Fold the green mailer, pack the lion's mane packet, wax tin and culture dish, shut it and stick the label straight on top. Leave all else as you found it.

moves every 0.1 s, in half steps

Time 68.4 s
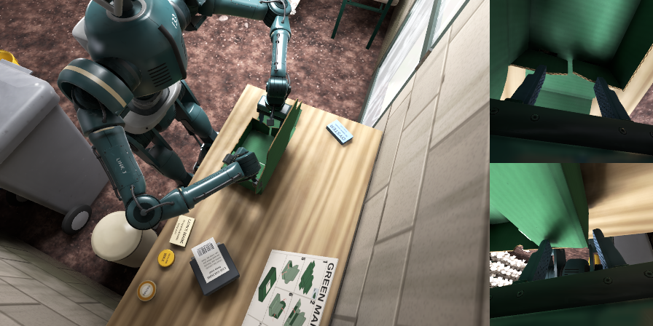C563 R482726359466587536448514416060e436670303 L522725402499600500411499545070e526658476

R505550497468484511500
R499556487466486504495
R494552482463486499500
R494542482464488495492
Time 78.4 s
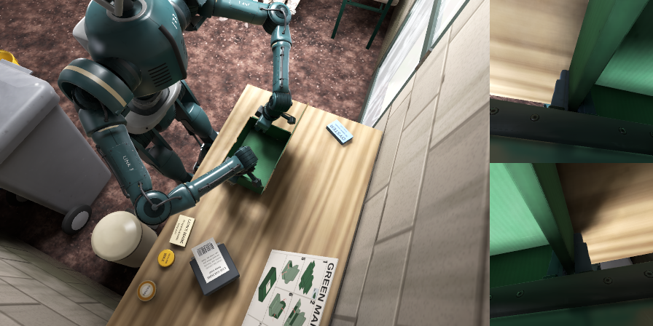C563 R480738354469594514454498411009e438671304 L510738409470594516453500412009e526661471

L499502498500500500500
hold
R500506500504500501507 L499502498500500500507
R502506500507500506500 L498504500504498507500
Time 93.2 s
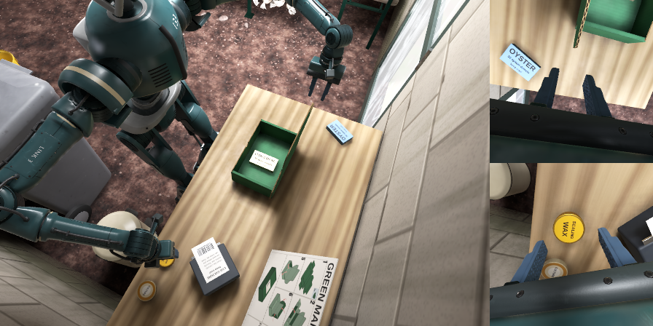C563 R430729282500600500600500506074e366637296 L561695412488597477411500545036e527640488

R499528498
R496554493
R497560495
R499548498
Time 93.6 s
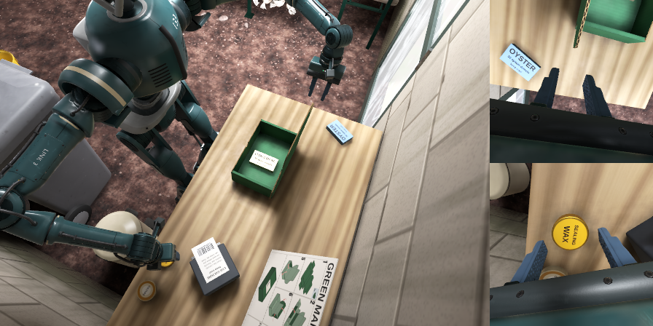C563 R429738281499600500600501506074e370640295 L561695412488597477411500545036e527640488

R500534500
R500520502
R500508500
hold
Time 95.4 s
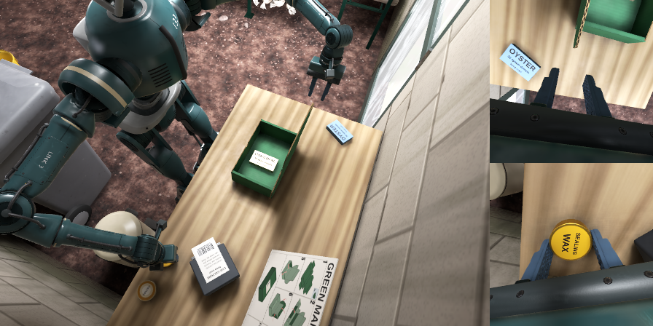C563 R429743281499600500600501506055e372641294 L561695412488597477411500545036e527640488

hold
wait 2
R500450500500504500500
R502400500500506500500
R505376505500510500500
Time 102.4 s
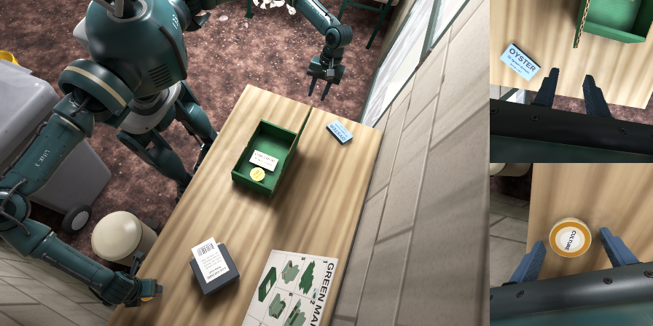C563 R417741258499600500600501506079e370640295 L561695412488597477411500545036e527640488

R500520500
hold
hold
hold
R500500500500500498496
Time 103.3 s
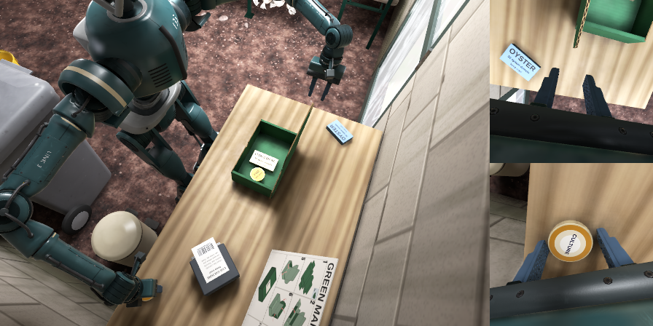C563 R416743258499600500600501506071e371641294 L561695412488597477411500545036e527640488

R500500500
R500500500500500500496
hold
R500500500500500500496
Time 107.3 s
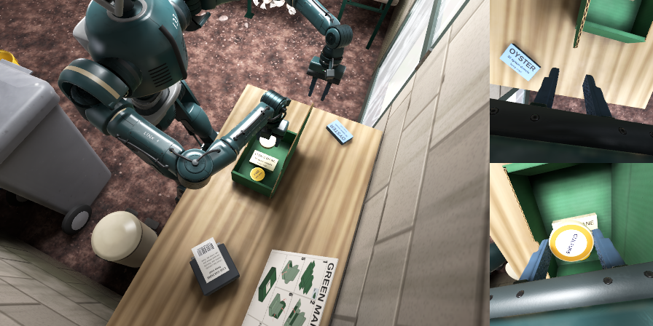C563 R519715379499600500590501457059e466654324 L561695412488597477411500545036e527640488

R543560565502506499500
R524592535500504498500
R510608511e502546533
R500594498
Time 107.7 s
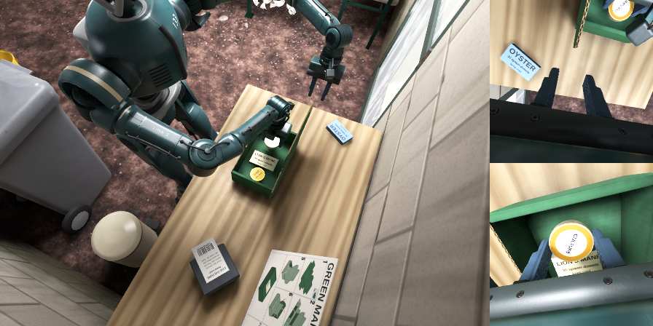C563 R523731386499600500589501455059e470662336 L561695412488597477411500545036e527640488

R499568498
R500542498500500500500
R500528498
R500516500
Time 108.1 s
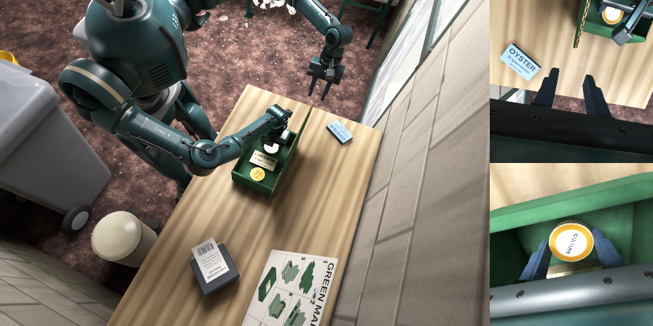C563 R523742386499600500590500455059e469667338 L561695412488597477411500545036e527640488

R500506500500500500514
hold
R500502500
hold
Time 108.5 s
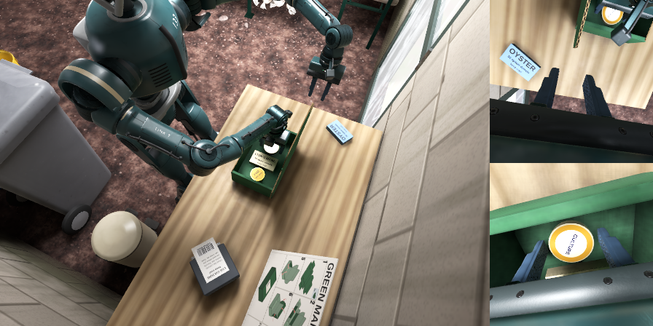C563 R523743386499600500590500455073e469668338 L561695412488597477411500545036e527640488

R498490500
R498446500
R500398498500500500496
R496374493e507434465
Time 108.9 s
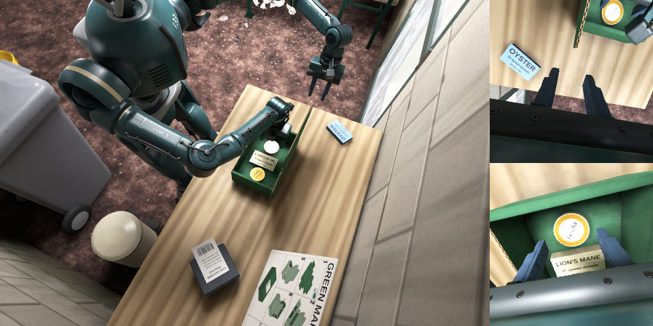C563 R523729385500600500590500455069e469663335 L561695412488597477411500545036e527640488

R486380482502500500496
R463416449504500499496
R441454417507500496496
R427480397509500496496
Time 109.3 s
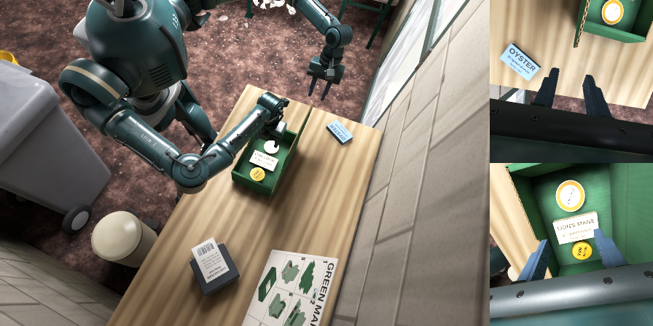C563 R517713376502600503589500455063e464654320 L561695412488597477411500545036e527640488

R426488394509500496496
R426492394509500496496e392492404
R425492396509500496496e385486415
R424490394509500498496
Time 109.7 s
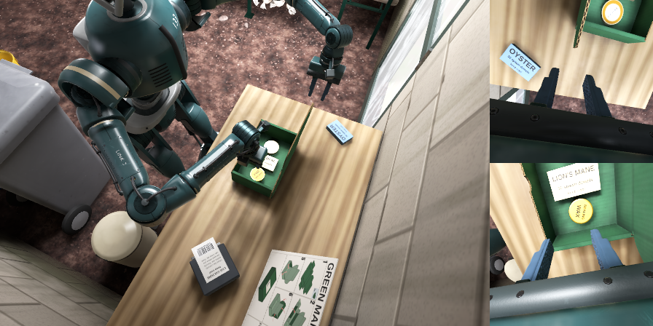C563 R501711354505599510589500455055e441652300 L561695412488597477411500545036e527640488

R432488394507500498496
R462480391507500496496
R498470394509500496496
R544460402509500496496
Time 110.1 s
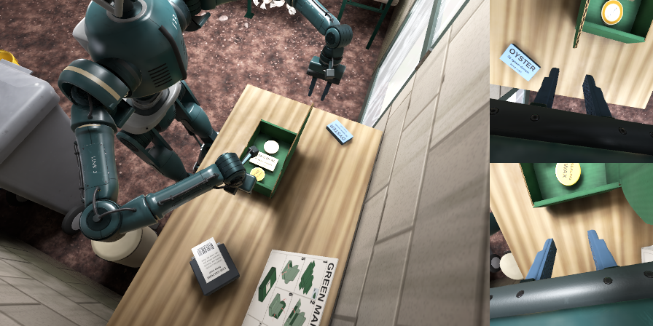C563 R493705329508598517589501455045e420649290 L561695412488597477411500545036e527640488

R576454414507500496496
R591450420507500496496e550482513
R587454425507500496496e558480517
R556470452503500497496
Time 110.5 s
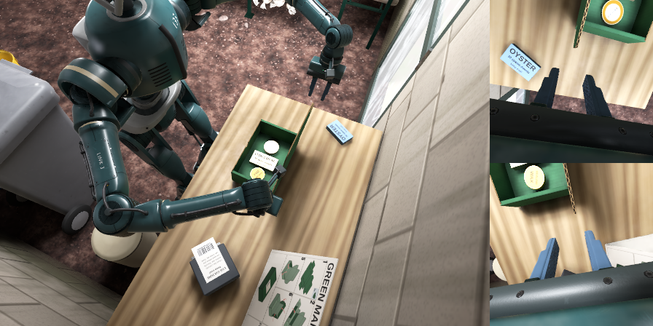C563 R511696313511597523589501455037e429646293 L561695412488597477411500545036e527639488

R521490483500500498497
hold
hold
hold
hold
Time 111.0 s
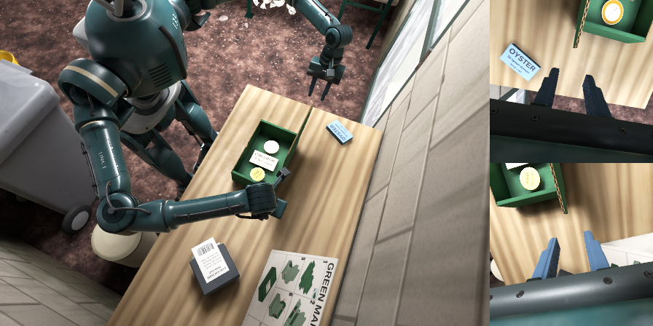C563 R512695312511597523590500455036e431646293 L561695412488597477411500545036e527640488

hold
R498502500
hold
hold
hold
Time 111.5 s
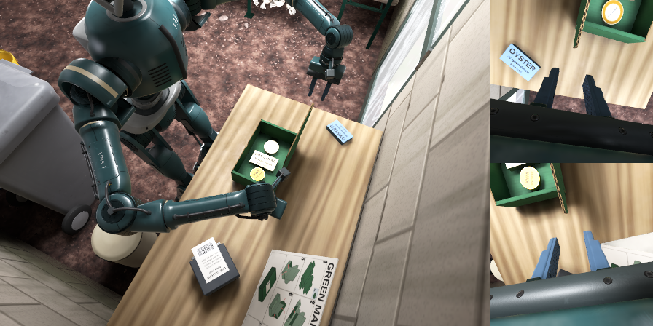C563 R511695312511597523589500455036e430646293 L561695412488597477411500545036e527640488

R512506526500500502500 L490506475
R524514552501500502500 L478514447501500502500
R529518565501500502500 L474518433
R526518560501502502464 L475516436501498502464
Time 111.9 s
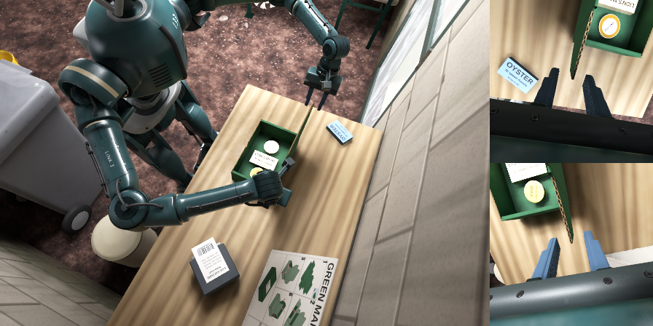C563 R516698322510597524589502455036e435647296 L556698401487597478411498545035e528641482

R517512548501512502500 L477510453501488502500
R506506534501526502500 L478506474500476500500
R494502523500542500500 L479504493500460498500e497494518
R485500517500554500500 L479502501500446498500e498486524
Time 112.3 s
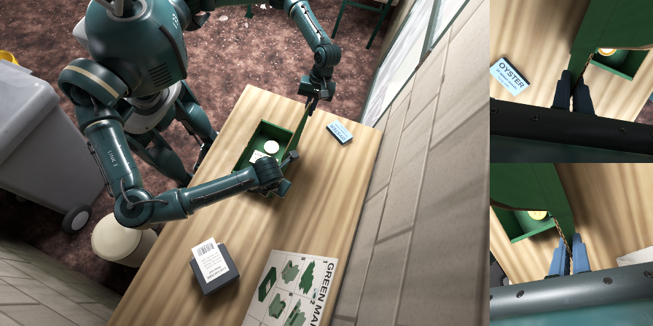C563 R517699328513597521580502440006e437648297 L552699396491597476405498530006e529641479

R483500516500560500500e478496488 L481500503500438500500
R486500515500564500500e484492492 L479500503500436500500
R487500517500564500500e491490496 L480500499500436500500e498494514
R489500520500564502500e495496497 L478500496500434500500
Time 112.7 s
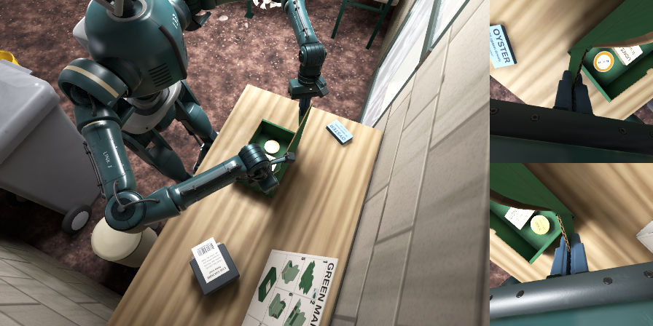C563 R514699332523597511541500409002e433647295 L547699397505597475402499480003e528638483

R490500522502564500500e504496501 L479500495500434500500
R493502521502564500500e509500504 L479500493500436498500
R494504523500564500500 L480502491499436498500
R496504524500564498500 L480504489499436498500
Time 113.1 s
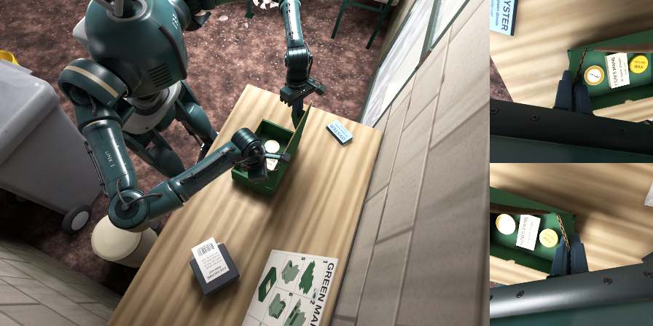C563 R513699336527596497496498400002e435647295 L543699395517596479422500438003e528638482

R498506524502562499500 L483504487499436498500
R500508523503560497500 L483506487497438497500
R494512525499556487500 L478510490491444487500
R485520527496548476500 L472518497485452478500
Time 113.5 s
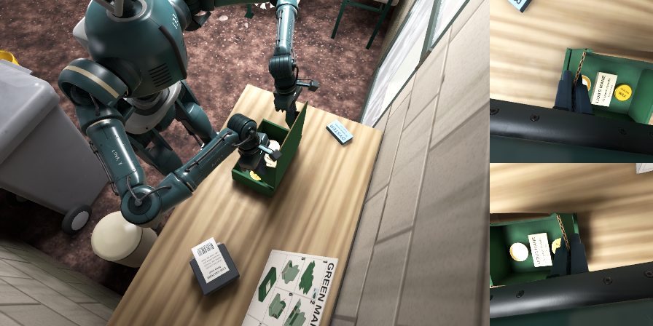C563 R512700341532593482456498410002e440649298 L539700393532593484454500411003e529638476

R473530526490534465500 L466528506478466465500
R465540524487522455500e485538500 L462536513476478457500
R464548522484512450500e481548501 L463546517475490452500
R465552518482504450500e482560508 L466550518478496449500
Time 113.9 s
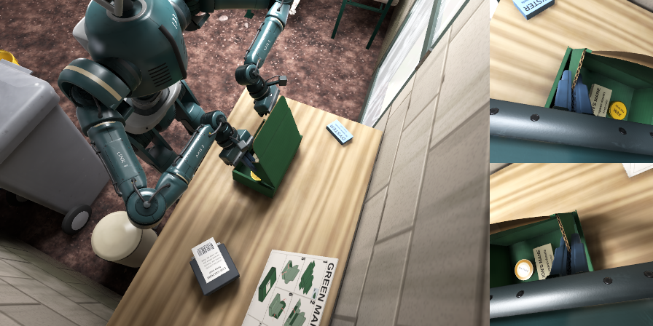C563 R505707346559572464444504417002e439657299 L531706395563572471466492406003e529646477

R469556515480500449500e482570514 L471554517478500449500
R474558512480500449500e484574523 L478558515478500447500
R479562509478500449500e488574530 L482560512476498447500e473596468
R482560508479500451500e493568535 L487556509478498449500e461608482
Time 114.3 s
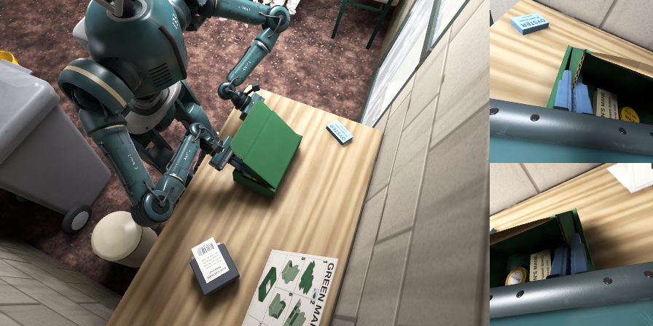C563 R501716348579540454447509416002e437672304 L526716397582541461462488408003e525663472

R486540507487498470500 L492538506486498465500e468578496
R493518504498498491523 L499516504497498487523
hold
L504502501502496500500
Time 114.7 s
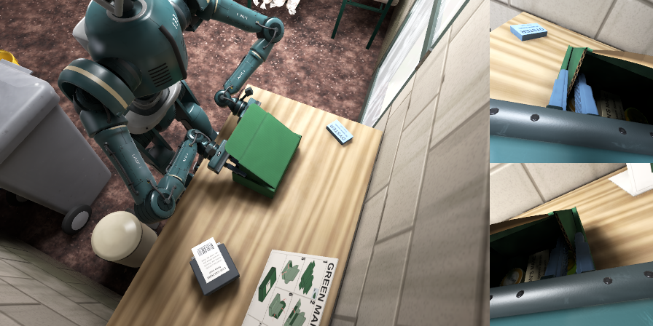C563 R499721349584526453449512415016e437678308 L525720398587526459461488409016e521672472

hold
L501502502
hold
hold
hold
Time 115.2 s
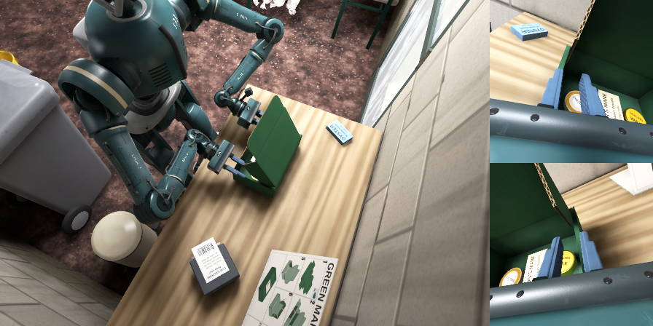C563 R499721349584527453449512415025e436677307 L525720398588526460461488409025e521673471

R487498501500486500500 L493500511502512500500e502494533
R474494496500474500500 L489496526501524502500e499488570
R460490461502474507500 L506496557502520509500e494474614
R460488424504478516500e389422424 L531498580504514517500e486450635
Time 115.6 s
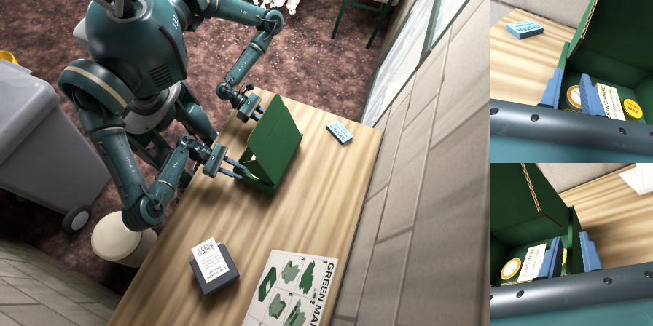C563 R494720346589529465461511409025e429671300 L524720404582529450452487413026e521670484

R475484421507472529500e370394428 L541504574510514535500e478426641
R491478438510462542500 L537508557514518551500
R506470467512458542500 L534506538513518555500
R518464488511460538500 L533504525511518552500
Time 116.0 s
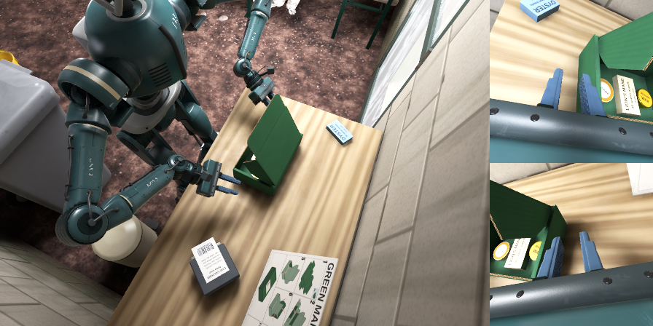C563 R492716332584553488481509402025e405648288 L532721417563556446447479418026e516653510

R521462497510464535474 L531502516508518548500
R516464502507472529500 L529502507507514539500
R511468507505476522500 L525500500505510530500
R506474508503480519500e513462505 L520500495504510526500e519448474
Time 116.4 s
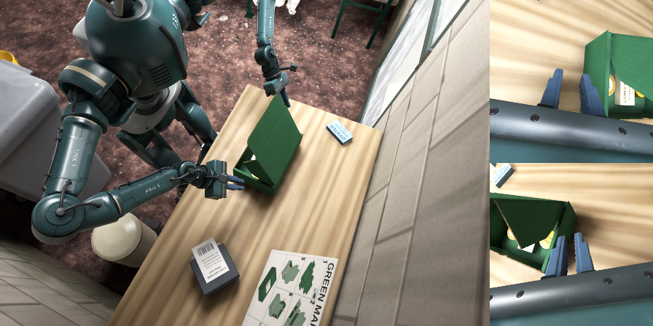C563 R495709332571570509500513401007e405632288 L539721419538573444446468422026e515641514

R505474503504482517500e530420512 L520500495504510526500e523436460
R503474503504482517500e535414517 L522500495506510526540e528426445
R504472499500484516500e521438514 L523500500507508522540e522438448
R501480504501486513500e508474508 L521500499504506517540e513462464
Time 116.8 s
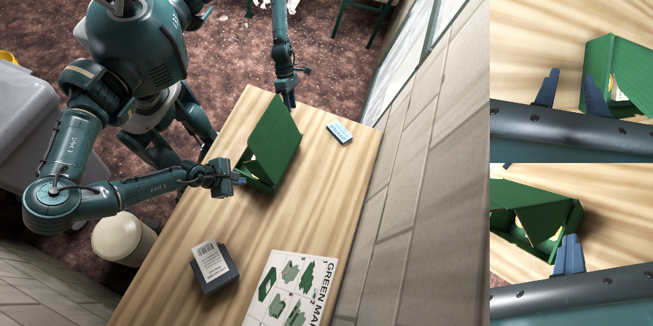C563 R496703333559578519511516402000e409619290 L543721418521580444447462425040e520627504

R500482506501488511500e505480505 L517500496502504515500e510484478
R499484506501490511500e505482505 L517500496503504513500e506494483
R500482506502488509500 L516498494500506515500e505496487
R499484504502488509500 L513500491500506515500e506514491
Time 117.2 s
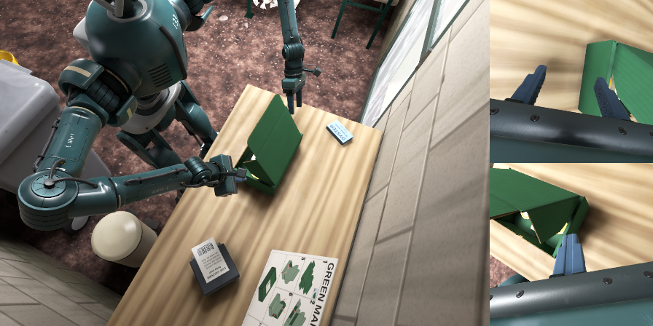C563 R496699334552582525518518403000e410615291 L547721417510583445448457426071e522625500

R499482506502488509500 L513498491500506515500e503528505
R499482506501490511500 L514500495500504515500
R499484506501490511500 L515500498500504515500
R498482508501488511500e499512496 L516500494500506515500
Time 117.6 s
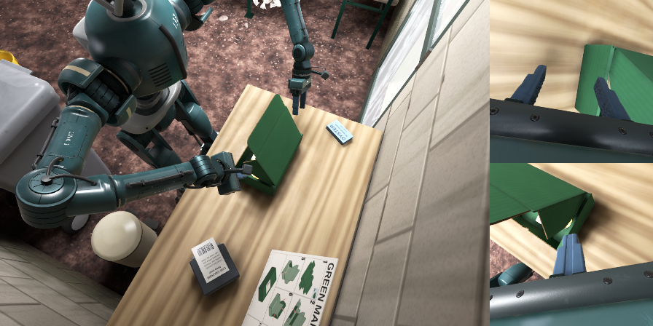C563 R496695336543585530524521405000e411614292 L550721416500584445450452427071e522631501

R495470511502480515500e501520494 L525504482502508523500
R492456515505470522500e511516497 L537512468502510533500e523562444
R491446518506466524500e525510500 L543514459500512541500e527574418
R490444522508464525500e536502505 L537518452499510537500e520574406
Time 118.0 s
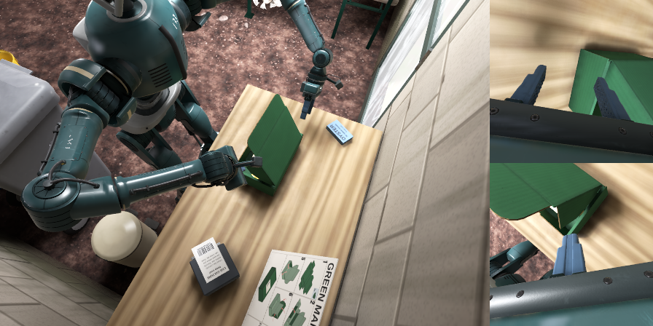C563 R494687339524589539538529412000e413617291 L557723410477582447457443430071e526643490

R491442527508462525500 L529522441497506526500e511566402
R491442529508462525500 L526530439499504518500e501568393
R496442540510460525500 L517530432501502513500e493564391
R506444566517452529500 L496530412
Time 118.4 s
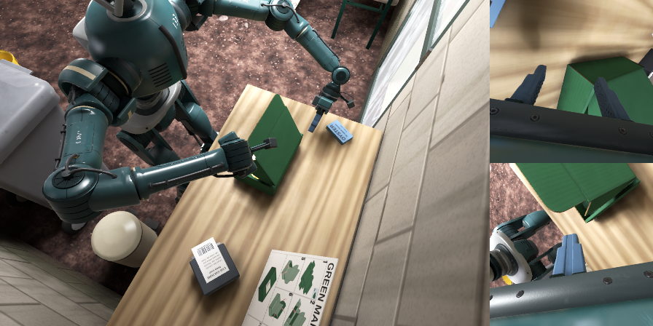C563 R493674345496587549554543427000e424614295 L562728397462576447464435433071e527657468

R516454593524446535500 L468528399
R524476607527444538500e645540570 L440520404
R533496614526452536500 L434510427500500500500
R543510616518468525500e621564591 L460504463
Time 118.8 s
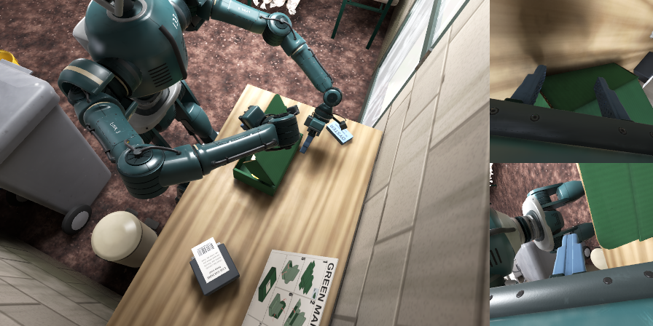C563 R498668366455571554561569461000e453620309 L551732378462576448465435432071e525661458

R553516617511484513500
R564522613505494505500e581554597
R560520598
R536514555
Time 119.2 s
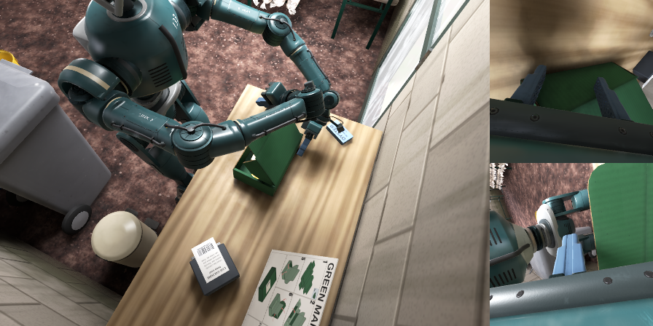C563 R510671390446565554559575470000e471631329 L550732377462576447465435432071e525661458

hold
hold
hold
hold
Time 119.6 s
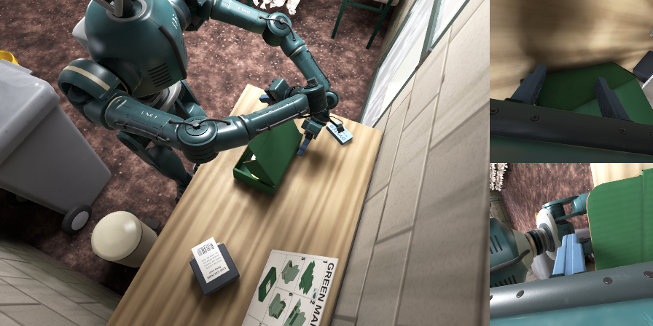C563 R511672391447565554560574469000e472631331 L550733376462576447465435432071e525661458

hold
R500500498
hold
hold
R507500506500504500500 L492500506500502500500
